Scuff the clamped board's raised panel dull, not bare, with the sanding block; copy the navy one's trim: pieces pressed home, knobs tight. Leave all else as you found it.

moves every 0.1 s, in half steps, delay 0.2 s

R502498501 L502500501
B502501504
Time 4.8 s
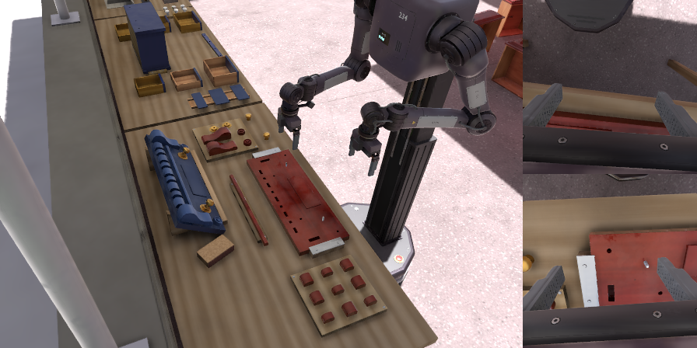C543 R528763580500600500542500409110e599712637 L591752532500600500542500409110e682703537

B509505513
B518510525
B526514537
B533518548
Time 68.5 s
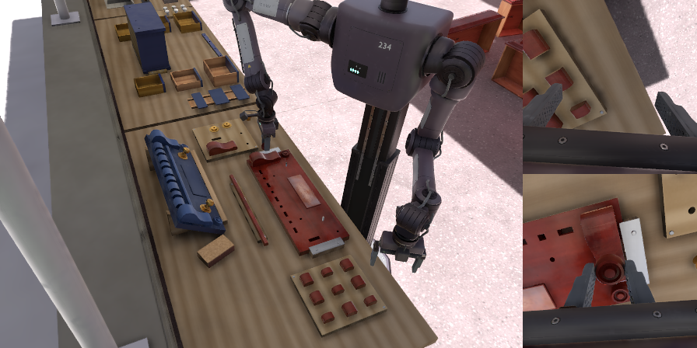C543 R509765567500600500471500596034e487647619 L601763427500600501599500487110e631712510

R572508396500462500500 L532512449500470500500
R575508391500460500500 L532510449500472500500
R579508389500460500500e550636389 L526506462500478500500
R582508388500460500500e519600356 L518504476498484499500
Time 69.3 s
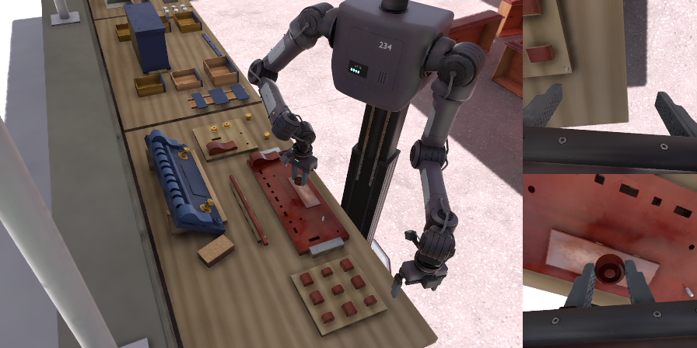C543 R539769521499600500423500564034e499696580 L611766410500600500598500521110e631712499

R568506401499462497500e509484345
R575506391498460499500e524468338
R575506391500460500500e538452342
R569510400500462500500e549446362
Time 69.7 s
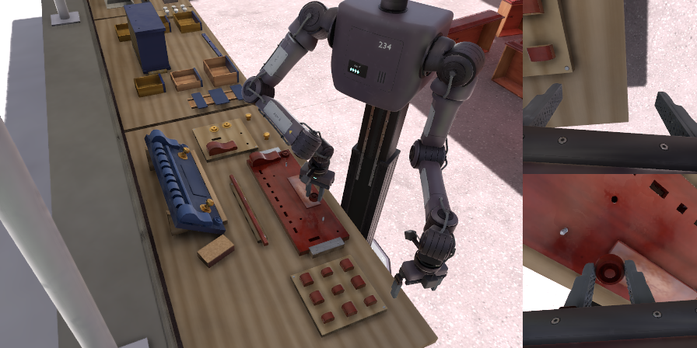C543 R553771501500600500409500541034e501692547 L611766411500600500598500521110e631712499

R559516415498468499500e558462399
R538522446498480499500e545484446
R515526481498492499500
R503520499
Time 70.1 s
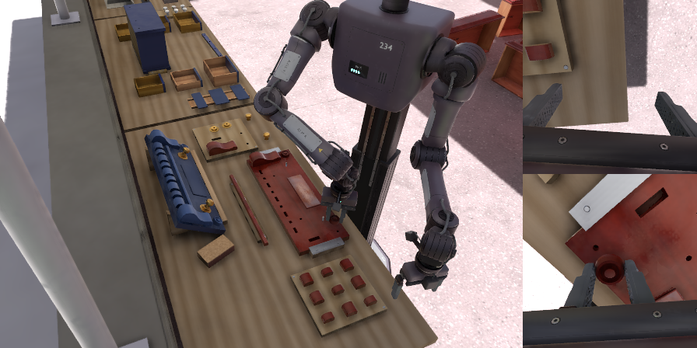C543 R567774480499600500401499516034e513684524 L611767410500600500598500521110e631712499

hold
hold
hold
hold
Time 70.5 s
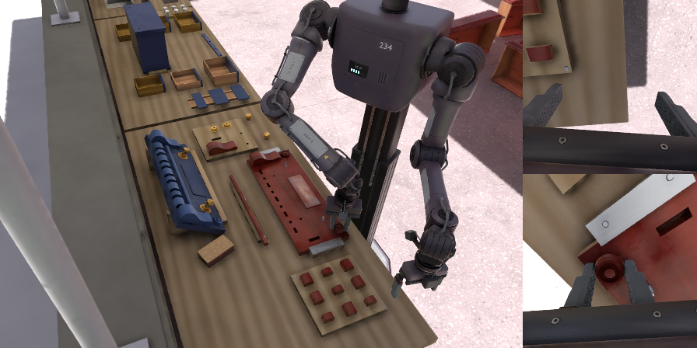C543 R568778479500600500401500514034e514684524 L611766411500600500598500521110e631712499

hold
R499500504
R497500508 L498498506
hold
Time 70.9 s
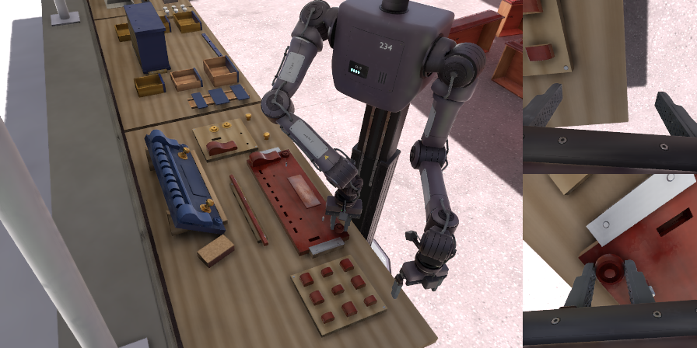C543 R568778478500600500401500514034e514685524 L611767411500600500598500521110e631712499

hold
L501496503
hold
R501500503 L501498503
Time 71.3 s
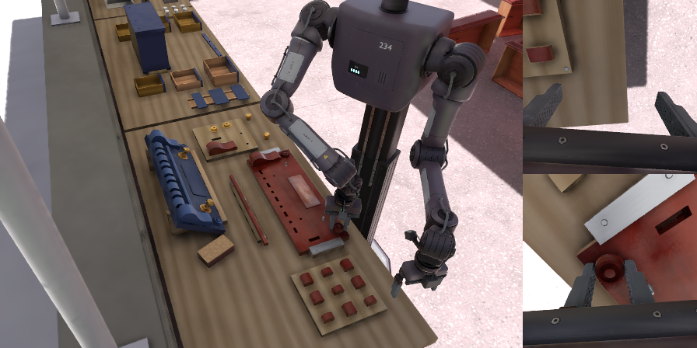C543 R568778479500600500401500514034e513685524 L611767411500600500598500521110e631712499

R501510503
R502518504
R502516504
R501510503
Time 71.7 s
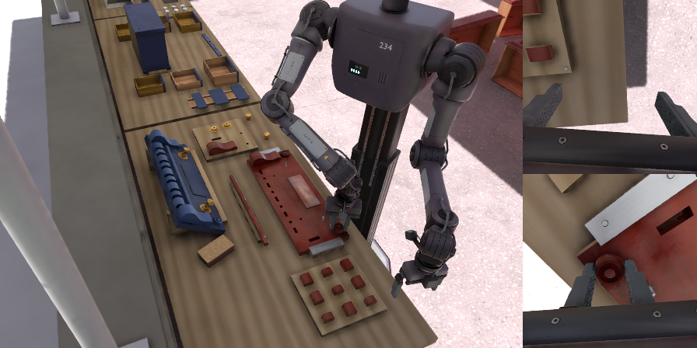C543 R568780479500600500401500514034e514685524 L611766411500600500598500521110e631712499

hold
hold
R499506504
R499510504
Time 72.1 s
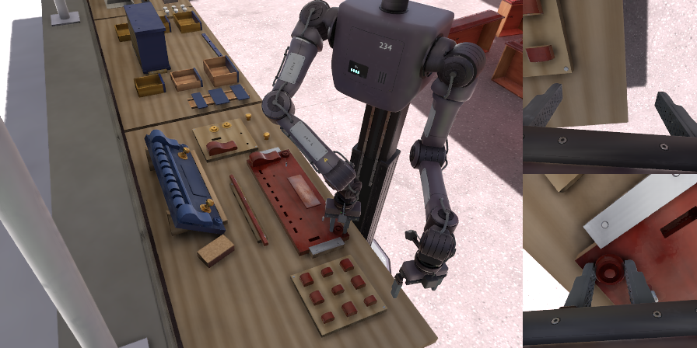C543 R568781479500600500401500514034e515686524 L611766411500600500598500521110e631712499

R499514504
R499518504
hold
hold
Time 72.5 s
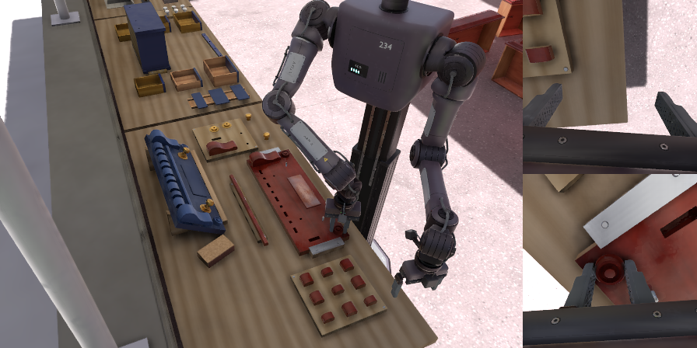C543 R568782479500600500401500514034e515685524 L611766411500600500598500521110e631712499

R499512504
R499504504
R499500504
R499496504
hold
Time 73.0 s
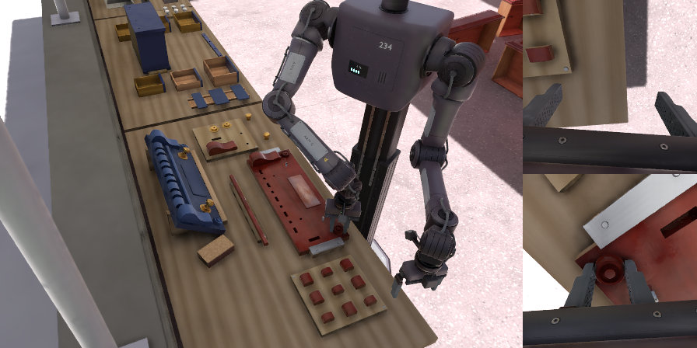C543 R568782479500600500401500514034e514686524 L611767411500600500598500521110e631712499

hold
R501496503500498500520
hold
hold
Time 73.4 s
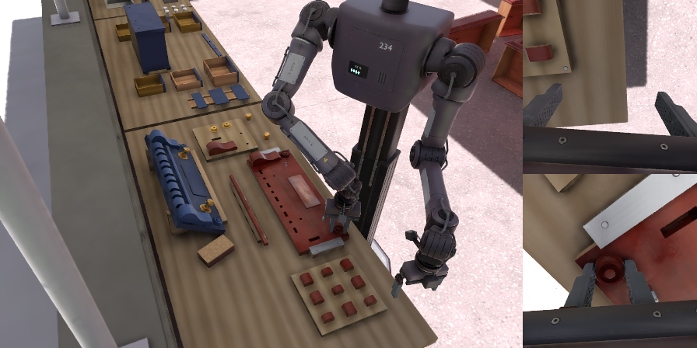C543 R568782479500600500401500514034e514686524 L611766411500600500598500521110e631712499

hold
hold
R498498503
R498490503
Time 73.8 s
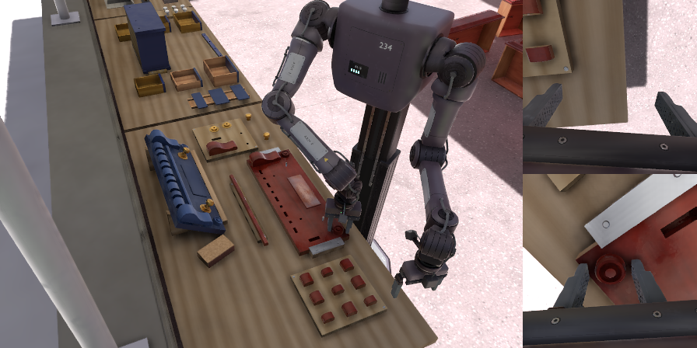C543 R568781479500600500401500513054e514685524 L611766411500600500598500521110e631712499

R498474503
R482468519500506500500
R456476548500512500500
R431484572500518500500
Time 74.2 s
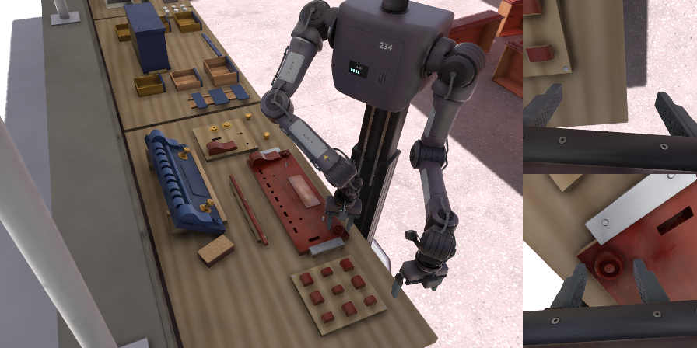C543 R566777481500600500401500515054e511684525 L611766411500600500598500521110e631712499

R416490586500522500500
R412494593500526500500
R411494594500526500500
R412494593500524500500
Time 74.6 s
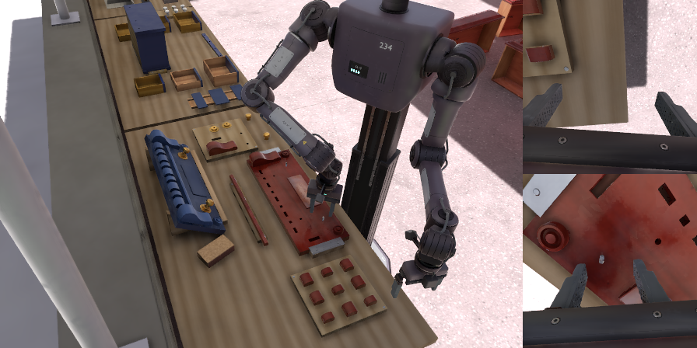C543 R549774498500600500405500531054e493683543 L611766411500600500598500521110e631712499

R412494593500524500500
R412494593500524500500
R412492593500524500500
R411492594500524500500
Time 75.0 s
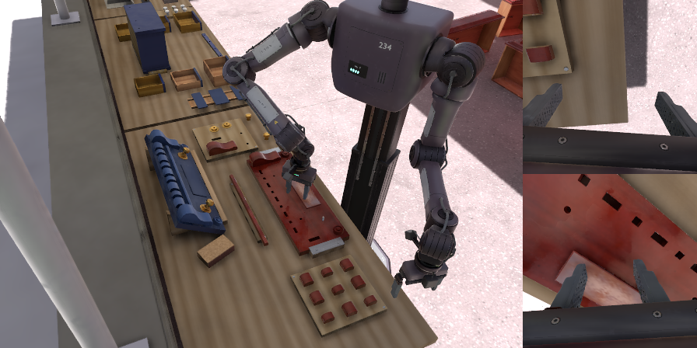C543 R529773518500600499413500549054e480675569 L611766411500600500598500521110e631712499

R409494593502526501500
R410494592502526501500
R411492590500524500500
R412492593500524500500
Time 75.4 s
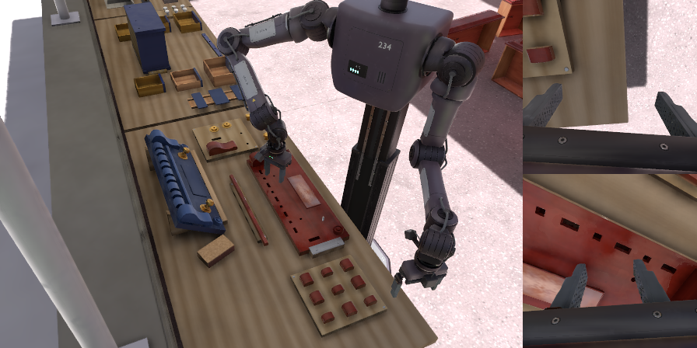C543 R509771539499600500424500565054e477661594 L611766411500600500598500521110e631712499

R412494593500524500500
R410494592500524500500
R413492591500526500500
R413492591500526500500
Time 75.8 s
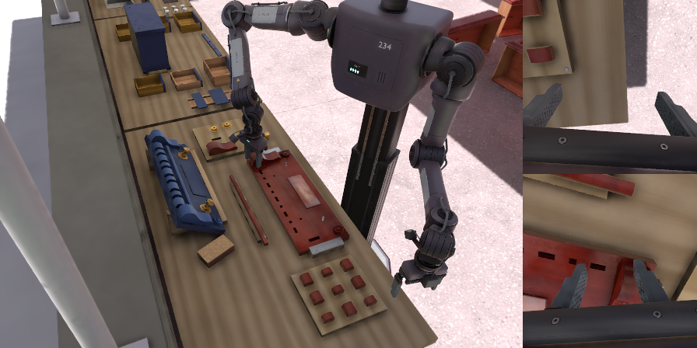C543 R488770559500600500437500578054e481646612 L611766411500600500598500521110e631712499

R413492591500524500500
R416492586500524500500
R425492577502522501500
R441494564502516501500
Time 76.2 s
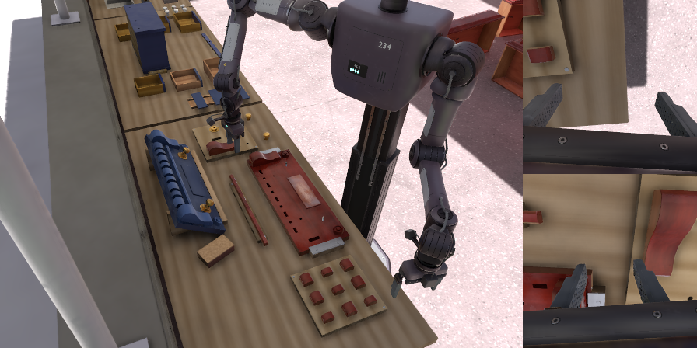C543 R469768579500600500454500589054e486637619 L610766411500600500598500521110e631712499

R462496542499510502500
R482496524499506502500
R496496509
hold
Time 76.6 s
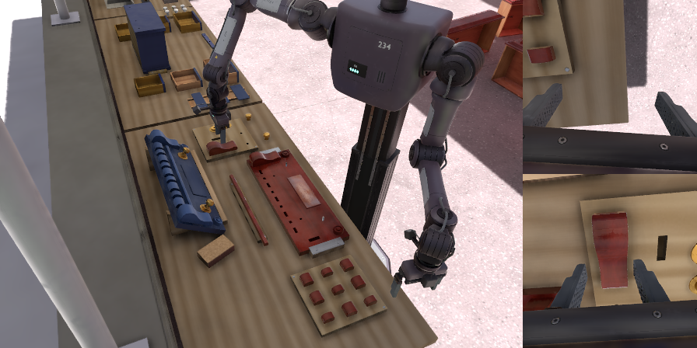C543 R459768589500600499462500592054e487635620 L610766411500600500598500521110e631712499

hold
hold
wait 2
R504498498
hold
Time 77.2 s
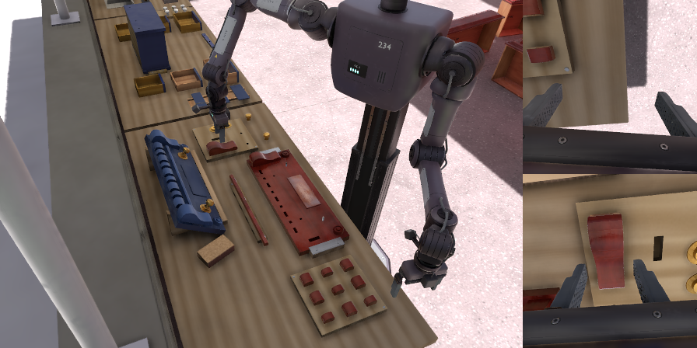C543 R458768590500600500462500593054e487635620 L610766411500600500598500521110e631712499

R504498498
hold
hold
R506512502
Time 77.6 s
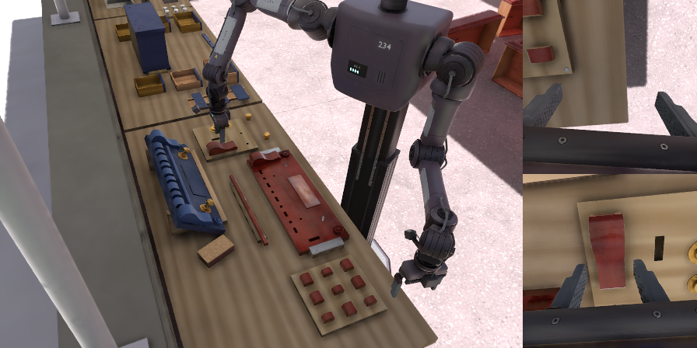C543 R459768589499600500462500592054e487635620 L611766411500600500598500521110e631712499

R508524503
R508534503
R506540502
R506542499
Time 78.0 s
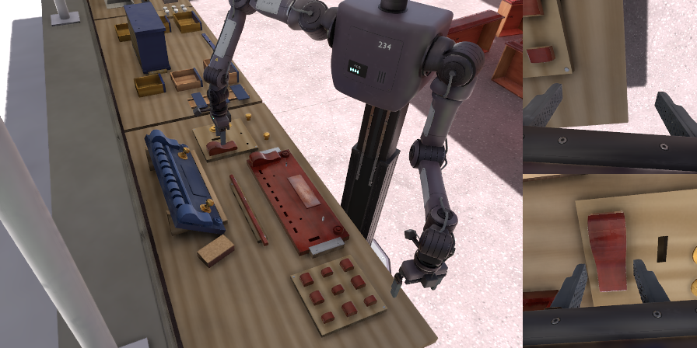C543 R459773589500600500462500593054e485638619 L611766411500600500598500521110e631712499

R504536501
R503526502
R502516501
R503508499
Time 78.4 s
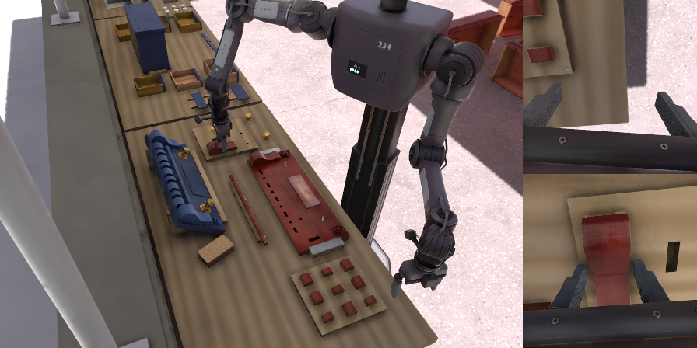C543 R460781589500600500462500593054e483644615 L610766411500600500598500521110e631712499

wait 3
R502498501500500500460
R502498501500500500460
R503498499500500500460
hold
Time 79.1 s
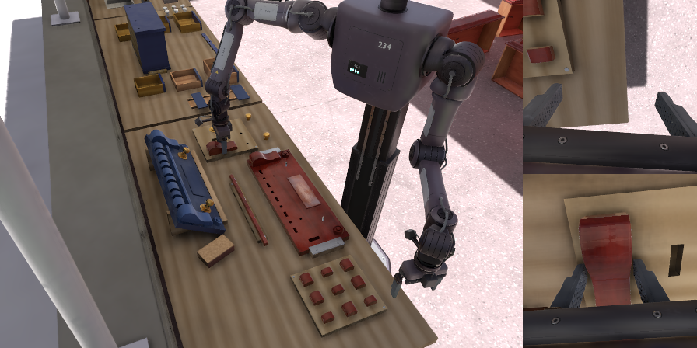C543 R460782589500600500462500593054e483645614 L610766411500600500598500521110e631712499

hold
R503498499500500500460
R502498501500500500490
R502498501500500500490
R503488502500500500490
R504470501
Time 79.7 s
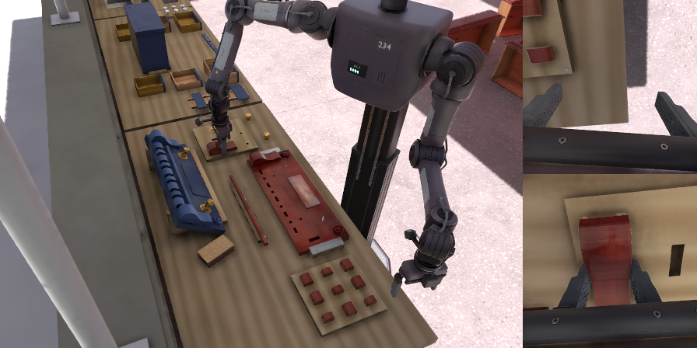C543 R460782589500600500462500593043e483645614 L610766411500600500598500521110e631712499

R507448493
R515430481
R535436458
R557462425
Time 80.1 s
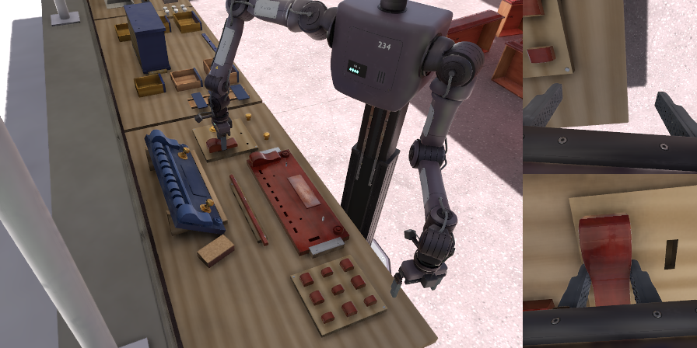C543 R461774588500600500462500593043e486638619 L610766411500600500598500521110e631712499

R572484403
R577496395
R579502392
R581504393e469554441
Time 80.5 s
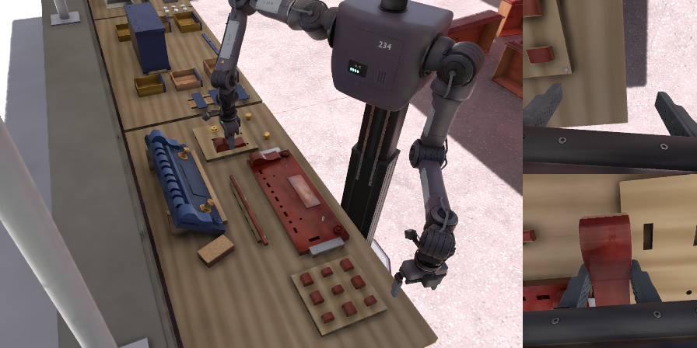C543 R473767571500600500462500593043e484640616 L611766411500600500598500521110e631712499

R582504396
R578502393
R582504396
R581502393
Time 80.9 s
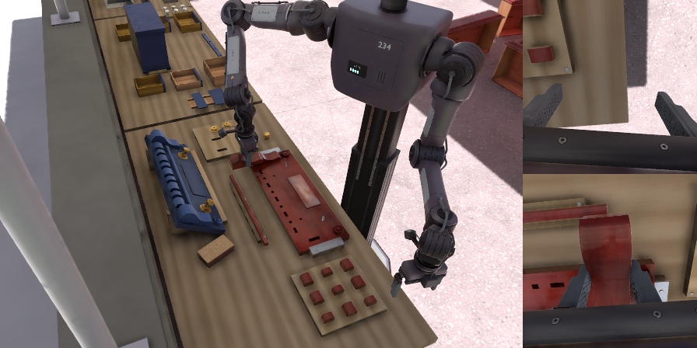C543 R491768547500600500462500593043e478653602 L610766411500600500598500521110e631712499

R581502393
R580504395
R580504395e517554374
R581502393e528546372
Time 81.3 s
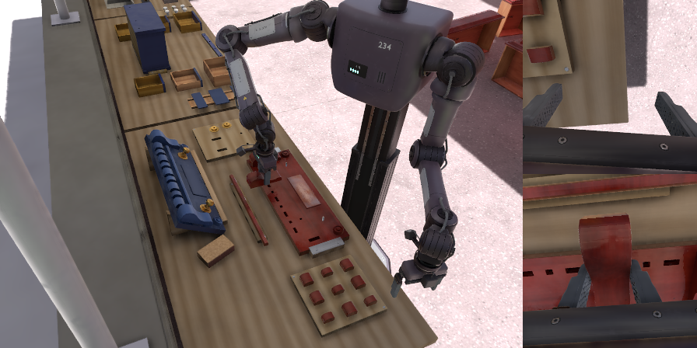C543 R508769523500600500462500593043e477668578 L611766411500600500598500521110e631712499

R580502395e542540376
R582502396
R581502393
R580502395
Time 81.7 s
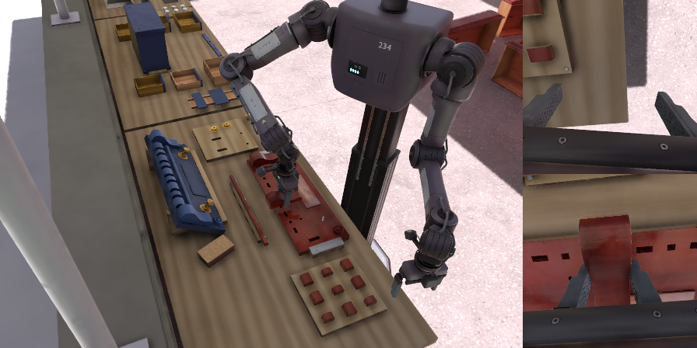C543 R526770499500600500462500593043e485677551 L611766411500600500598500521110e631712499

R574506403
R565512416
R545518443
R521526476
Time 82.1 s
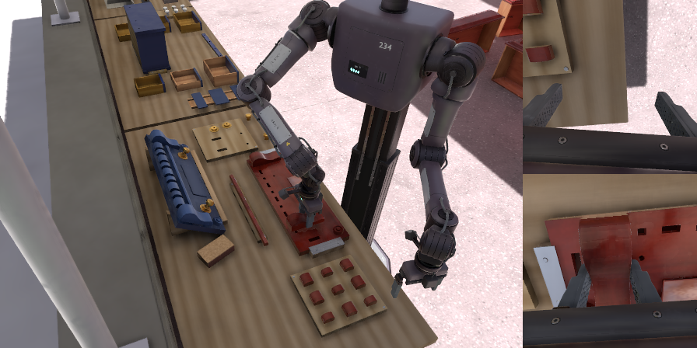C543 R543772476500600500462499593043e502680530 L611766411500600500598500521110e631712499

R505522496
R498510503
hold
hold
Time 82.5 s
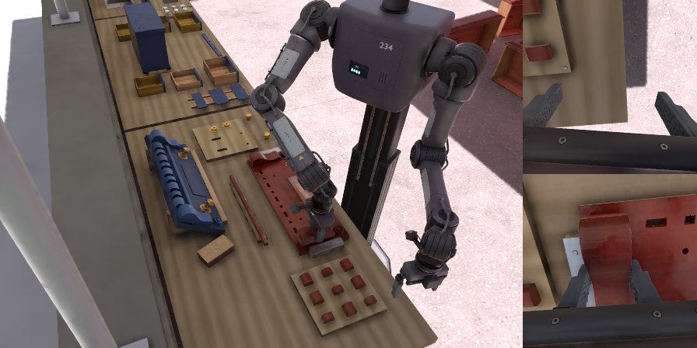C543 R547777470500600500462500593043e506682527 L611766411500600500598500521110e631712499

hold
hold
hold
R498496506
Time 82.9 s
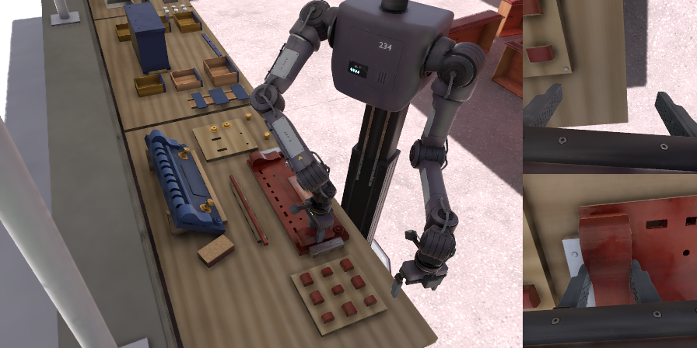C543 R547777470500600500462500593043e506682527 L611766411500600500598500521110e631712499

hold
R498498503
hold
hold
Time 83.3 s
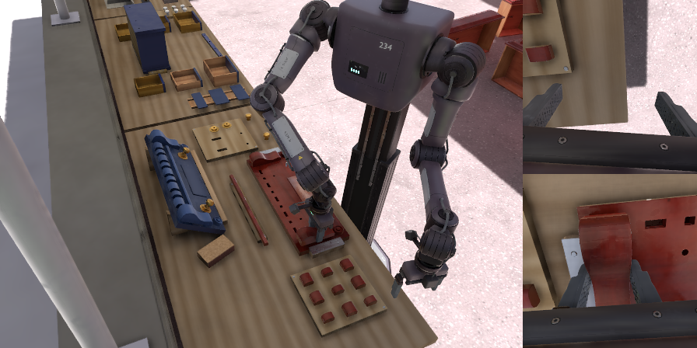C543 R547777470500600500462500593043e506682527 L611766411500600500598500521110e631712499

R499510502
R498520503
R499516504
R501510503
